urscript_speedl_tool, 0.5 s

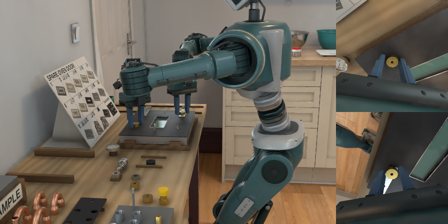R 44 484 1676, -1 100 0, -87 -1 -49, 34. L -130 490 1551, -1 100 0, 76 1 65, 35. Base. Camera 558, -1 28 96, 100 2 0

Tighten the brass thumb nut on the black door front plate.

speedl(in_tool([0.000, 0.000, 0.000, 0.00, 0.00, -2.20]), a=5) # right
rq_move(176) # right
speedl(in_tool([0.000, 0.001, 0.000, -0.01, 0.00, -2.21]), a=5) # left
rq_move(174) # left
set_base([0.000, 0.000, 0.000])
